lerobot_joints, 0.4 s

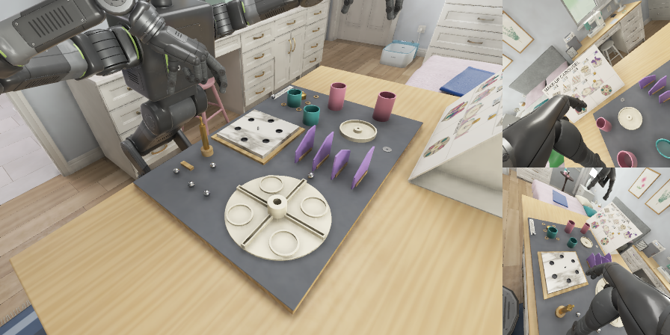R joints 120 69 -82 130 -73 70 -156, 356 -142 1080, -4 4 -100, 72 69 0, 96, tips 15 -12 123, 24 105 124, 6 106 125, -10 40 67, -21 39 60. L joints 115 39 -68 82 74 -99 39, 565 257 1182, 0 0 -100, -100 0 0, 96, tips 15 12 123, 24 -105 124, 6 -106 125, -10 -40 66, -21 -39 60. Torso joints 232. Base. Camera 841 -497 1341, -51 55 -66, 76 65 -5
{"right_j1.pos": 119.9, "right_j2.pos": 68.6, "right_j3.pos": -82.2, "right_j4.pos": 129.5, "right_j5.pos": -73.5, "right_j6.pos": 70.0, "right_j7.pos": -156.5, "right_grip.pos": 100, "right_thumb_x.pos": 15.1, "right_thumb_y.pos": -12.3, "right_thumb_z.pos": 123.0, "right_index_x.pos": 23.9, "right_index_y.pos": 105.4, "right_index_z.pos": 124.3, "right_middle_x.pos": 6.1, "right_middle_y.pos": 106.3, "right_middle_z.pos": 125.3, "right_ring_x.pos": -9.9, "right_ring_y.pos": 40.4, "right_ring_z.pos": 66.5, "right_little_x.pos": -21.4, "right_little_y.pos": 39.3, "right_little_z.pos": 60.0, "left_j1.pos": 115.2, "left_j2.pos": 38.6, "left_j3.pos": -68.4, "left_j4.pos": 81.9, "left_j5.pos": 74.0, "left_j6.pos": -99.0, "left_j7.pos": 38.7, "left_grip.pos": 100, "left_thumb_x.pos": 15.1, "left_thumb_y.pos": 12.3, "left_thumb_z.pos": 123.0, "left_index_x.pos": 23.9, "left_index_y.pos": -105.4, "left_index_z.pos": 124.3, "left_middle_x.pos": 6.1, "left_middle_y.pos": -106.2, "left_middle_z.pos": 125.3, "left_ring_x.pos": -10.1, "left_ring_y.pos": -40.1, "left_ring_z.pos": 66.3, "left_little_x.pos": -21.3, "left_little_y.pos": -38.9, "left_little_z.pos": 59.8, "t1.pos": 231.5, "forward.pos": 0.0, "left.pos": 0.0, "turn_left.pos": 0.0}

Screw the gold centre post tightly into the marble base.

{"right_j1.pos": 120.4, "right_j2.pos": 68.6, "right_j3.pos": -82.2, "right_j4.pos": 129.7, "right_j5.pos": -75.3, "right_j6.pos": 71.2, "right_j7.pos": -158.4, "right_grip.pos": 100, "right_thumb_x.pos": 14.9, "right_thumb_y.pos": -12.0, "right_thumb_z.pos": 123.1, "right_index_x.pos": 23.1, "right_index_y.pos": 105.7, "right_index_z.pos": 124.2, "right_middle_x.pos": 6.1, "right_middle_y.pos": 106.3, "right_middle_z.pos": 125.3, "right_ring_x.pos": -10.0, "right_ring_y.pos": 39.8, "right_ring_z.pos": 65.7, "right_little_x.pos": -21.0, "right_little_y.pos": 39.5, "right_little_z.pos": 60.1, "left_j1.pos": 115.2, "left_j2.pos": 38.6, "left_j3.pos": -68.4, "left_j4.pos": 81.9, "left_j5.pos": 74.0, "left_j6.pos": -99.0, "left_j7.pos": 38.7, "left_grip.pos": 100, "left_thumb_x.pos": 15.1, "left_thumb_y.pos": 12.0, "left_thumb_z.pos": 123.1, "left_index_x.pos": 23.1, "left_index_y.pos": -105.7, "left_index_z.pos": 124.2, "left_middle_x.pos": 6.1, "left_middle_y.pos": -106.2, "left_middle_z.pos": 125.3, "left_ring_x.pos": -10.2, "left_ring_y.pos": -40.4, "left_ring_z.pos": 66.5, "left_little_x.pos": -20.7, "left_little_y.pos": -38.6, "left_little_z.pos": 60.1, "t1.pos": 231.5, "forward.pos": -0.1, "left.pos": 0.0, "turn_left.pos": 0.0}
